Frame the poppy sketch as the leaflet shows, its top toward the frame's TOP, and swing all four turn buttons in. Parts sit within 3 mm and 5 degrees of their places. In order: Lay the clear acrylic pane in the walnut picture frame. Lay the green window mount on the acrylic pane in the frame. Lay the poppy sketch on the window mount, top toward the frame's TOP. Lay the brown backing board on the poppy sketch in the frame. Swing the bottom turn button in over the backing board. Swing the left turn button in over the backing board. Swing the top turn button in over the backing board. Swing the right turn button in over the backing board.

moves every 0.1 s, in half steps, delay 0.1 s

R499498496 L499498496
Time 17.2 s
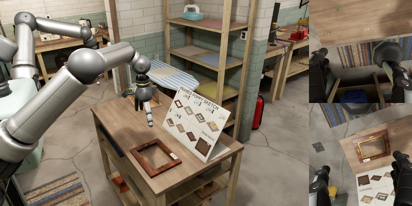C529 R483637468500600500470500595126t500425645i523574647m500574647r477574647e448554400 L403637585501600500530500405126t500576645i523426647m500426647r477426647e339543543

R499496496 L499494496
R497486497e500490506 L497486497e505490503
R497474497e501478504 L497474497e505476503
R497462497e501466504 L497462497e505464503
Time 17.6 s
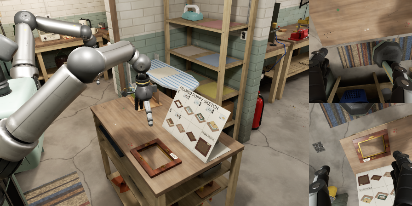C529 R483634468500600500470500595126t500425645i523574647m500574647r477574647e448552400 L402635585501600500530500405126t500576645i523426647m500426647r477426647e339540543

R499456496e498460507 L499452496e507460502
R499446496e494456508 L499444498e508454498
R497450497e498458507 L499450498e508456498
R498454499e498460507 L499454496e506458500
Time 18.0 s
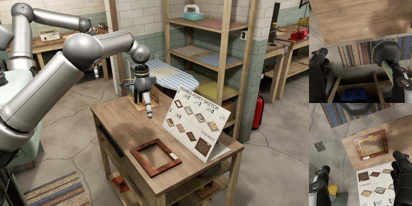C529 R483624468500600500470500595126t500425645i523574647m500574647r477574647e448542400 L403624585501600500530500405126t500576645i523426647m500426647r477426647e339530542

R499460498e500462506 L499458496e505460503
R499460496e502462506 L497458497e505462503
R499456496e501462504 L497456497e505460503
R497456497e500460506 L499454496e505460503
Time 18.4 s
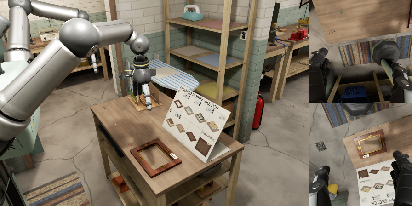C529 R483615468500600500470500595126t500425645i523574647m500574647r477574647e448533400 L402615585501600500530500405126t500576645i523426647m500426647r477426647e339521543

R497456497e500460506 L499456496e507460502
R499458496e500462506 L497458497e507460502
R499460496e500462506 L497458497e507460502
R499458496e500460506 L499454498e507458502
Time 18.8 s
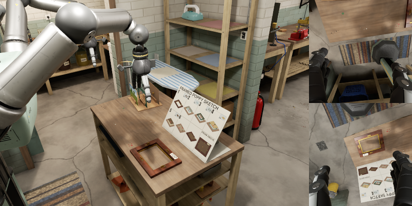C529 R483605468500600500470500595126t500425645i523574647m500574647r477574647e448524400 L402606585501600500530500405126t500576645i523426647m500426647r477426647e339512542

R497458497e500462506 L499458496e507460502
R497456497e500462506 L499458496e505460503
R497458497e502462506 L497458497e506462505
R499462496e502462506 L497460497e506462505
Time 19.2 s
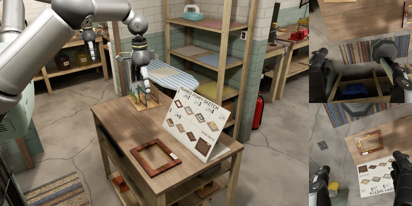C529 R483596468500600500470500595126t500425645i523574647m500574647r477574647e448515400 L402597585501600500530500405126t500576645i523426647m500426647r477426647e339503543

R499472496e506468505 L499470496e507466508
R499482496e504480505 L499480496e506478506
hold
hold
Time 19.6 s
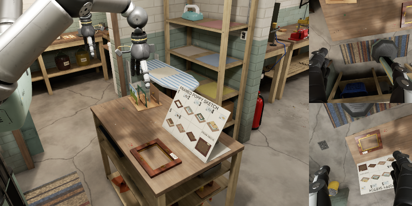C529 R483593468500600500470500595126t500425645i523574647m500574647r477574647e449510400 L402593585501600500530500405126t500576645i523426647m500426647r477426647e339498543

hold
hold
hold
hold
L496498501502498499500
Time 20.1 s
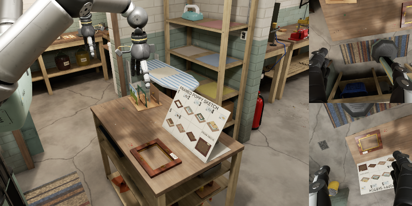C529 R483593468500600500470500595126t500425645i523574647m500574647r477574647e448510400 L402593585501600500530500405126t500576645i523426647m500426647r477426647e339498543

L492496509501492498500
L484494517501486496500
L477494528500482494500
L469496537501476491500
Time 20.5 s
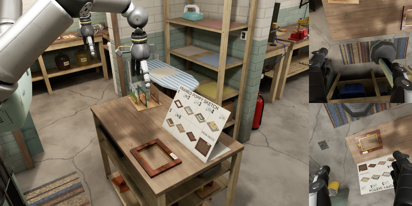C529 R483593468500600500470500595126t500425645i523574647m500574647r477574647e448510400 L401593588503600501537500407126t500576645i523426647m500426647r477426647e336500544

L463498543501470489500
L456500547498464488500
L449504553498460488500
L442514555498456488500e456540520
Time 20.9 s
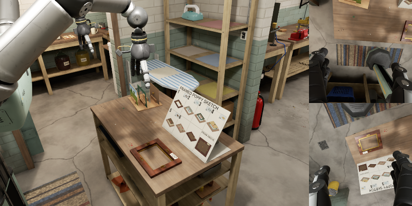C529 R483593468500600500470500595126t500425645i523574647m500574647r477574647e448510400 L393593598511599501558495418126t500576645i523426647m500426647r477426647e327505547

L438522557497452489500e453550523
L435532553495450489500e455554524
L434544551492448488500e457558524
L434556545488448489500e461564524
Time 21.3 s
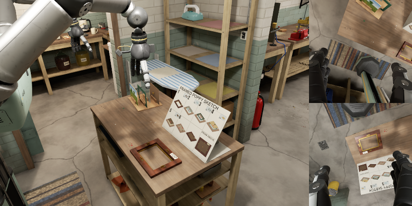C529 R483593468500600500470500595126t500425645i523574647m500574647r477574647e448510400 L379599611519598503582486445126t500576645i523426647m500426647r477426647e315516551

L436564538487448491500e468570526
L441576533486448494500e475574527
L449586526484448496500e483578528
L460592519483450499500e492582530
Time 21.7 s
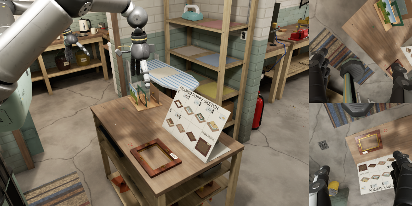C529 R483593468500600500470500595126t500425645i523574647m500574647r477574647e449510400 L366615620525597501595475483126t500576645i523426647m500426647r477426647e309532556

L470594511481452500500e502578529
L481594506482454503500e513574528
L490594501483458505500e521574527
L501586498485462507500e531568526
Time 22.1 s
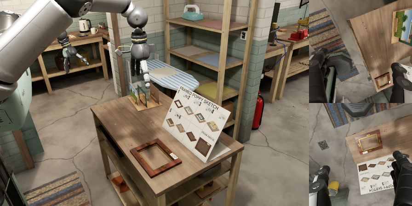C529 R483593468500600500470500595126t500425645i523574647m500574647r477574647e449510400 L361636623525597496595476521126t500576645i523426647m500426647r477426647e310548562

L509580495486464508500e535566525
L515566495488468510500e542556523
L520556498491470513500e551548522
L523548501494472514500e555540523
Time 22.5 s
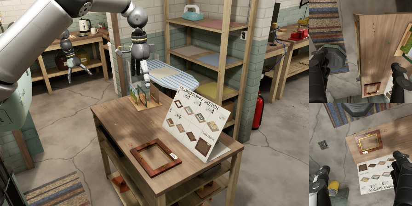C529 R483593468500600500470500595126t500425645i523574647m500574647r477574647e449510399 L363653623521597491587486547126t500576645i523426647m500426647r477426647e318560566

L526534504496476514500
L528524508498478513500
L524514511500480513500
L525504513503480511500
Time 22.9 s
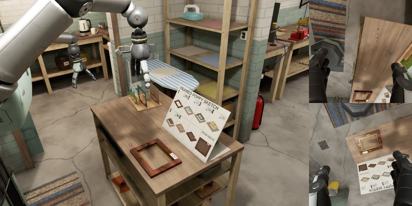C529 R483593468500600500470500595126t500425645i523574647m500574647r477574647e449510399 L369661625512599491578496562126t500576645i523426647m500426647r477426647e329565570

Re498502507 L521496514505482511500e549504510
L519490515505484511500e549498508
L519482521507486510500e550494508
L516482518507488508500e544492506
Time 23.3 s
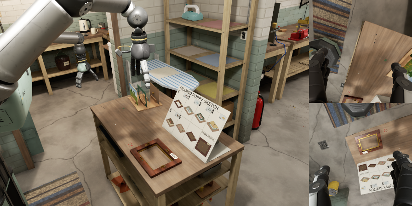C529 R483592468500600500470500595126t500425645i523574647m500574647r477574647e448510399 L374660629505600495569500572126t500576645i523426647m500426647r477426647e338565571

L510484514506490506500
L507484510506492506500
L504486507504494505500
L503490503502496501500
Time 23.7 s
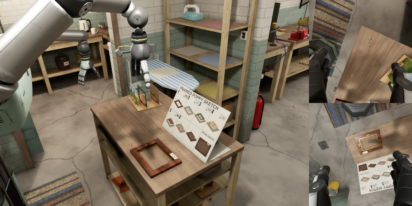C529 R483593468500600500470500595126t500425645i523574647m500574647r477574647e448510399 L376657633500600499564501577126t500576645i523426647m500426647r477426647e342564572

hold
L499496496
hold
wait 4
L496496493
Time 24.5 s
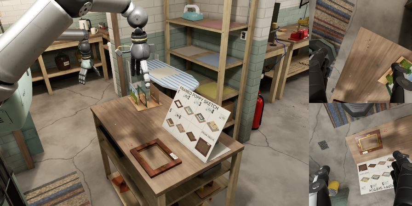C529 R483593468500600500470500595126t500425645i523574647m500574647r477574647e448510399 L377657634500600500563500578126t500576645i523426647m500426647r477426647e343564572

L495494491
hold
hold
hold
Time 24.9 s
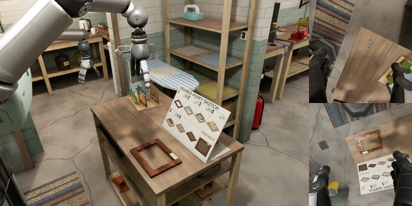C529 R483593468500600500470500595126t500425645i523574647m500574647r477574647e448510399 L376656633500600500563500578126t500576645i523426647m500426647r477426647e341563571

hold
B500502498
B501508492
B502517484
B502526476
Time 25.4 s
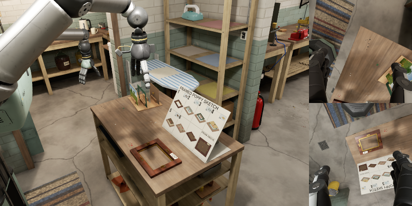C529 R483592467500600500472500596126t500425645i523574647m500574647r477574647e447510401 L379656634500600500564500577126t500576645i523426647m500426647r477426647e344563575

B503534469
B504540463
B506546458
B506550453
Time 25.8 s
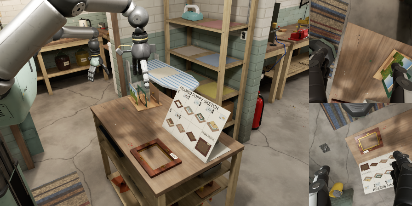C529 R484593470500600500481500598126t500425645i523574647m500574647r477574647e441510407 L397656646500600500572500570126t500576645i523426647m500426647r477426647e358564591

L501496496 B506552451
B507554448
B507553449
B507552451
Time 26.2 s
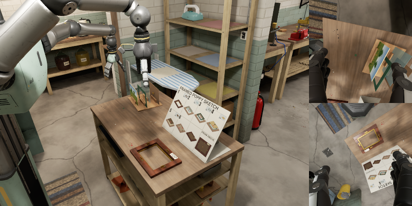C529 R486593471500600500496500600126t500425645i523574647m500574647r477574647e434510416 L427656659500600500581500558126t500576645i523426647m500426647r477426647e380563611

B506551453
B506547455
B505541460
B504534468
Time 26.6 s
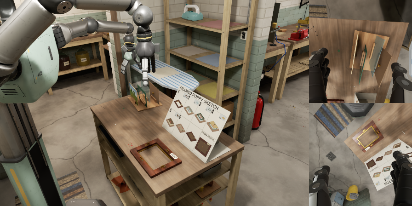C529 R488593473500600500509500600126t500425645i523574647m500574647r477574647e430510423 L453656667500600499588500547126t500576645i523426647m500426647r477426647e397563623

B502528474
B501520481
B501512489
hold
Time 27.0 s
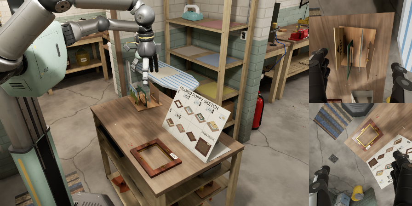C529 R489593474500600500517500599126t500425645i523574647m500574647r477574647e427510429 L471656670500600499592500540126t500576645i523426647m500426647r477426647e411563631

hold
hold
hold
hold
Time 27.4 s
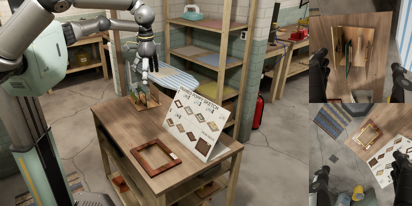C529 R489592473500600500517500598126t500425645i523574647m500574647r477574647e427510429 L471656669500600500592500540126t500576645i523426647m500426647r477426647e411563631

hold
R494510494500498500500 L498500499t500497500i500503500m500503500r500503500
R490526480500496500500 L497500497t500494500i500506500m500506500r500506500
R485550463500494500500 L496502495t500491500i500509500m500509500r500509500
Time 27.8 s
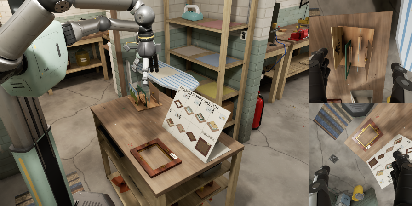C529 R489594473500600500516500599126t500425645i523574647m500574647r477574647e427511427 L471657670500600499592500540126t500574645i523428647m500428647r477428647e411564631

R480570450502490499500 L494504495t500489500i500510500m500510500r500510500
R478590440502488499500 L495508497t500490500i500511500m500511500r500511500
R476598436500486500500e510538443 L495512497t500492500i500511500m500511500r500511500
R474600437500486500500 L496518499t500494500i500511500m500511500r500511500
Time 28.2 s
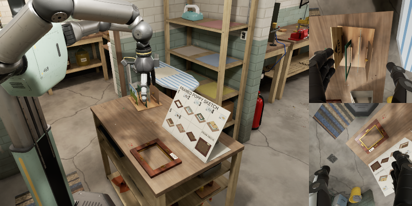C529 R486608464500600500510500599126t500425645i523574647m500574647r477574647e429516417 L471658670500600500592500540108t500564645i523438647m500438647r477438647e412564631

R475596439500486500500 L494522500t500494500i500511500m500511500r500511500
R474600437500486500500 L494524500t500494500i500511500m500511500r500511500
R474598437501488498500 L496524499t500493500i500511500m500511500r500511500
R474600435502488499500e505566448 L495526497500502500500t500492499i500511500m500511500r500511500
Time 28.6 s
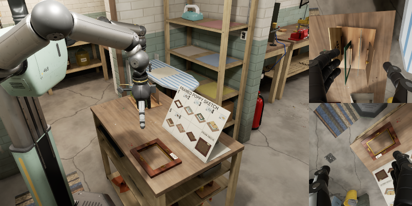C529 R480633449500600500498500600126t500425645i523574647m500574647r477574647e430528401 L470664670500600500592500540086t500556646i523453647m500453647r477453647e413566631

R476600436500486500500e505578448 L493526498t500491499i500512500m500512500r500512500
R476600436500486500500e502582451 L493524498t500490500i500512500m500512500r500512500
R476598436500486500500e496582453 L496522499t500490500i500512500m500512500r500512500
R478590442499488498500e492574461 L496518499t500490500i500512500m500512500r500512500
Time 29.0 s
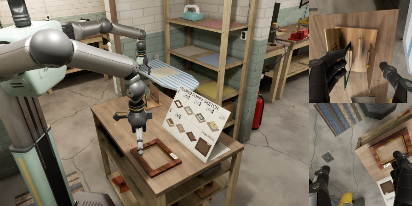C529 R475656435499600500488500599126t500425645i523574647m500574647r477574647e430545390 L470670670500600500592501539064t500548645i523466647m500466647r477466647e415568630

R479580450499490498500e491560469 L494514500t500490500i500506500m500506500r500506500
R485556463499492498500e491544478 L494510500t500490500i500505500m500505500r500505500
R491534476500494500500e492538481 L496508499t500489500
R495514489 L498506499t500488500
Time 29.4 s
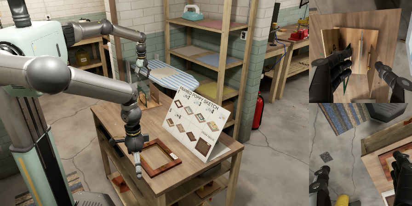C529 R472671426500600500481500598126t500425645i523574647m500574647r477574647e428556384 L469674671500600500592500539045t500537645i523475647m500475647r477475647e415569629

Lt500497499i500503499m500503499r500503499
Lt500491497i500506498m500506498r500506498
L497498497t500498500i500500499m500500499r500500499
Lt500498500i500499500m500499500r500499500
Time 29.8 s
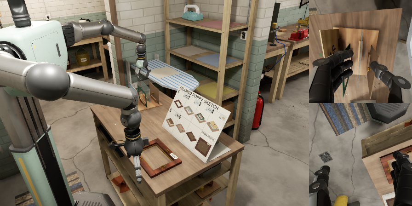C529 R472672425499600500480500598126t500425645i523574647m500574647r477574647e427557383 L469675671500600500592500539032t500528644i523479646m500479646r477479646e416569629

Lt500494499i500501500m500501500r500501500
Lt500500501i500498501m500498501r500498501
Lt500499500i500500501m500500501r500500501
Li500498501m500498501r500498501
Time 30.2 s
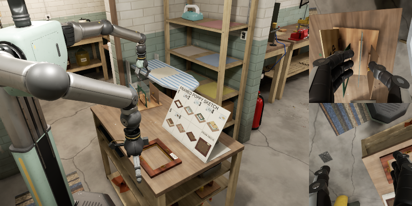C529 R472672425500600500480500598126t500425645i523574647m500574647r477574647e427557383 L469675671500600500592500539032t500526645i523477647m500477647r477477647e415569629

R495498497
hold
R497498497
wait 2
L498510499t500498501i500504500m500504500r500504500
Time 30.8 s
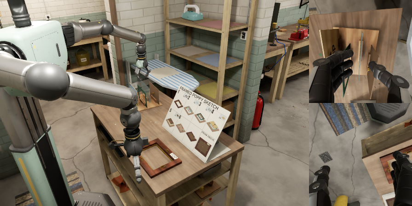C529 R471672425500600500480500598126t500425645i523574647m500574647r477574647e427557383 L469675671500600500592500539032t500526644i523477647m500477647r477477647e416569629

L498524499t500496501i500505500m500505500r500505500
L498542499502500499500i500505500m500505500r500505500
L496552499t500495500i500506500m500506500r500506500
L495546497t500494500i500505500m500505500r500505500
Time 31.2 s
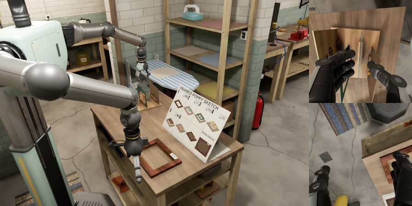C529 R471672425500600500480500598126t500425645i523574647m500574647r477574647e427557383 L469684671500600500592500539023t500523645i523482647m500482647r477482647e419574627

L497530497t500494500i500506500m500506500r500506500
L497514497t500494500i500506500m500506500r500506500
Lt500494500i500506500m500506500r500506500
Lt500494500i500506500m500506500r500506500
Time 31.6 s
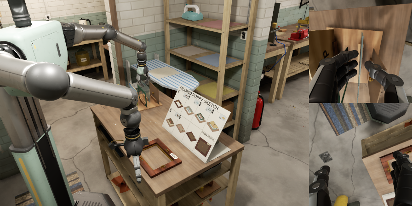C529 R471672425500600500480500598126t500425645i523574647m500574647r477574647e427557383 L469688671500600500592500539010t500516645i523488647m500488647r477488647e420577626

Lt500494500i500506500m500506500r500506500
Lt500494500i500506500m500506500r500506500
Lt500494500
Lt500498499i500501499m500501499r500501499
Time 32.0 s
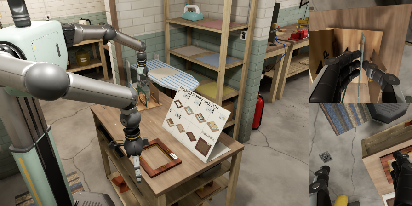C529 R471672425500600500480500598126t500425645i523574647m500574647r477574647e427557383 L469688671500600500592500539000t500511646i523494647m500494647r477494647e420577626

Lt500492496i500504498m500504498r500504498
Lt500486492i500508496m500508496r500508496
Lt500481490i500511495m500511495r500510495
hold
L498494499r500510496
L498482499
L499466496
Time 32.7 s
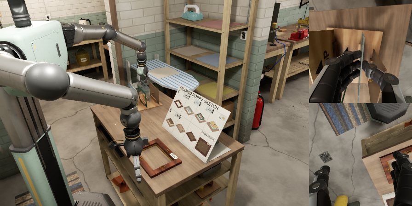C529 R471672425500600500480500598126t500425645i523574647m500574647r477574647e427557383 L469688671500600500592500539000t500509644i523495646m500495646r477495646e420576626

L498444494
L500430487
L510434464
L523446437
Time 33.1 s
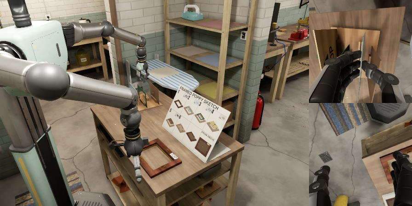C529 R471672425500600500480500598126t500425645i523574647m500574647r477574647e427557383 L470676669500600500592500539000t500509644i523495646m500495646r477495647e414569630

L534450412
L540448398
L541450395
L540450390
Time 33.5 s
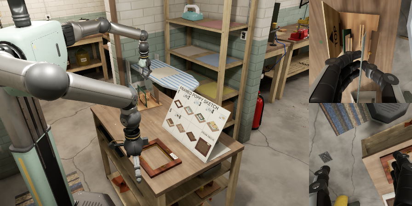C529 R471672425499600500480500598126t500425645i523574647m500574647r477574647e427557383 L478665650500600501592500539000t500509644i523495646m500495646r477495647e412565631

L535456387
L530464386499502502500e537486485
L523476382e542486481
L517488378497502505500
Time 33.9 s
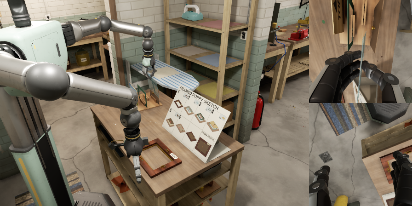C529 R471672425499600500480500598126t500425645i523574647m500574647r477574647e427557383 L486657626499600500592500538000t500509644i523495646m500495646r477495647e417562629

L506502377497502505500
L500512377497502505500
L494520376496502507500e554500465
L494522376496502507500e562494458
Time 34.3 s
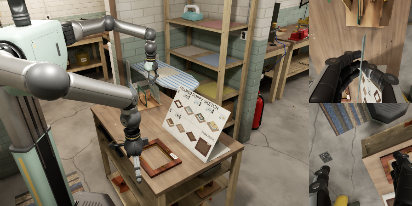C529 R471672425499600500480500598126t500425645i523574647m500574647r477574647e427557383 L487659600495600499593505537000t500509644i523495646m500495646r477495647e427563623

L494522378496502507500e565498453
L492524379496502507500
L492526377496504507500
L492524379497504505500
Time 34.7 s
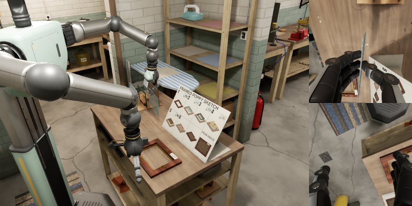C529 R471672425500600500480500598126t500425645i523574647m500574647r477574647e427557383 L486664573489599497593511535000t500509644i523495646m500495646r477495647e440564612

L493522381497502505500
L492524379496502507500e558518422
L492524377496502507500
L493524381498502507500
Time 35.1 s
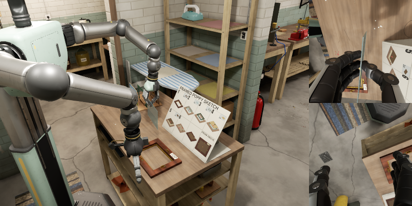C529 R471672425500600500480500598126t500425645i523574647m500574647r477574647e427557383 L485670547484599495593517533000t500509644i523495646m500495646r477495647e452568596

L493524381497502505500r500511495
L492524379495504506500
L492524379496504507500
L495522380498502507500
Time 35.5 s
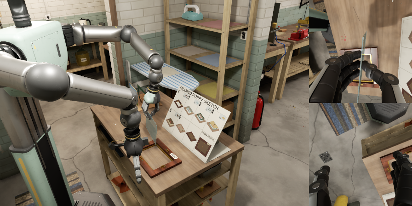C529 R471672425500600500480500598126t500425645i523574647m500574647r477574647e427557383 L484676521479598494593522530000t500509644i523495646m500495646r477495647e460575575

L493522389497502505500e519522392
L494520406497502503500
L494514433499502502500
L495506457499500502500
